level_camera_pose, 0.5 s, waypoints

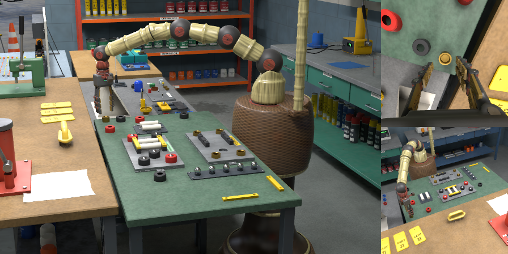R -433 770 2691, 1 100 0, -82 1 -57, 58. Base. Camera 832, 0 31 95, 100 0 0
R392692923501600500418501443058 B500500500

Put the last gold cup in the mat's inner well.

R392699921501600500418501443044
